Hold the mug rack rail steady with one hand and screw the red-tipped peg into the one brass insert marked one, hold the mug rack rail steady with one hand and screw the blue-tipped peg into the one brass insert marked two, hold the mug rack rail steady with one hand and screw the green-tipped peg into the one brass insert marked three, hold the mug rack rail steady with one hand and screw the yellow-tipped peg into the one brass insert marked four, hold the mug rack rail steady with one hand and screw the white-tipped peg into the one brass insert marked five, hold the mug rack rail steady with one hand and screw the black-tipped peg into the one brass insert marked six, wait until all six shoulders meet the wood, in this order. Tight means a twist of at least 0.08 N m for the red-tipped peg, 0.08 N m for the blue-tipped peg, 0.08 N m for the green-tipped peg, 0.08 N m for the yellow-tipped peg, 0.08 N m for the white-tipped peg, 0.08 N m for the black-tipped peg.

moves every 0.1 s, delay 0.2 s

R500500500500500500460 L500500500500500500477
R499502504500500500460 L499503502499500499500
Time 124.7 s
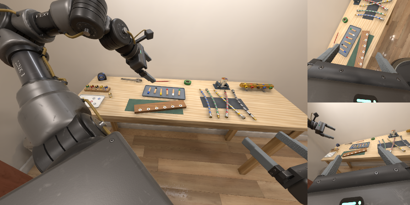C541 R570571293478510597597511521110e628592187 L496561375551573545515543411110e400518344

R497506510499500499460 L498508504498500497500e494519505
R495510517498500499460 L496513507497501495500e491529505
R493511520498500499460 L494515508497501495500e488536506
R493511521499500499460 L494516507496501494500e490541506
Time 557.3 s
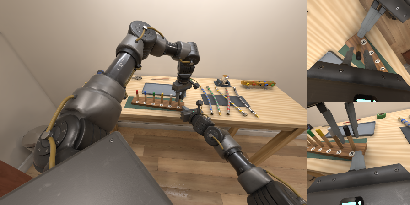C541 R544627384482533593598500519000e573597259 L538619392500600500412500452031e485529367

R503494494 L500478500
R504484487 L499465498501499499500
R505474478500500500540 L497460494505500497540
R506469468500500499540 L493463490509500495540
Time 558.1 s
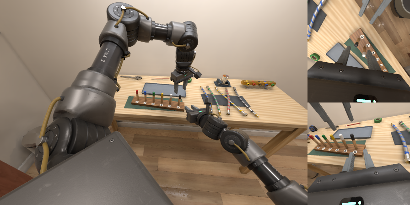C541 R547613368483534592598500518035e589597250 L535597387510599514413515453055e472517365

R507470468500499500540 L491482486512500492533
R505479477500500500539 L494487489508500494500
R503488488 L497493494504500497500
R502496496 L498499499502500499500
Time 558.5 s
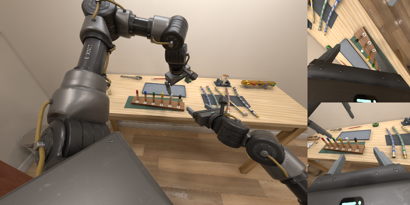C541 R550599354482534592598499519093e601595242 L531589381523591533417536458110e457512365

hold
hold
hold
hold
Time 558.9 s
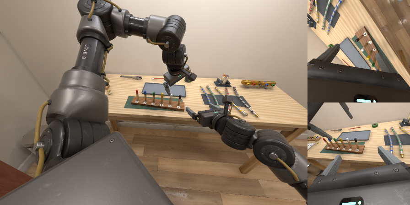C541 R551597351483534592598500519110e603594240 L530588380525590535418539459110e455512364

hold
L500500499
hold
hold
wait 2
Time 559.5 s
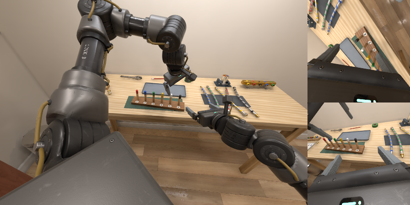C541 R551597351483534592598500519110e603594240 L530588380525590535417539459110e455512364

hold
hold
hold
hold
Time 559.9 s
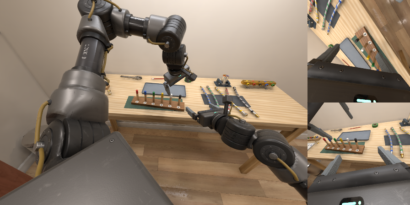C541 R551597351483534592598500519110e603594240 L530588380525590535417539459110e455512364

hold
hold
hold
hold
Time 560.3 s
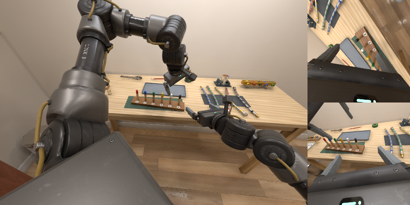C541 R551597351483534592598500519110e603594240 L530588380525590535417539459110e455512364

hold
hold
hold
hold
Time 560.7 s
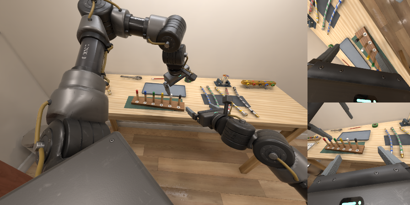C541 R551597351483534592598500519110e603594240 L530588380525590535417539459110e455512364

done
